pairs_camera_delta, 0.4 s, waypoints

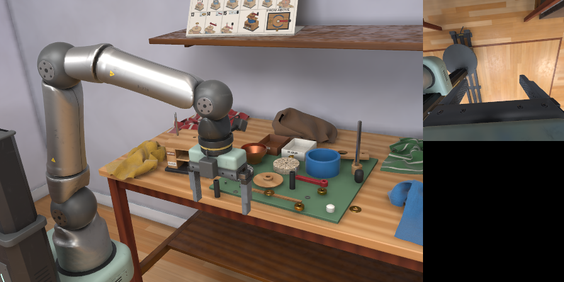R 20 127 851, 8 92 39, 84 15 -52, 110. Base. Camera 649, -8 -92 -39

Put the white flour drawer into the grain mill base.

position x=+1 y=+7 z=+3 | base forward=+0 left=+0 turn_left=+0.0
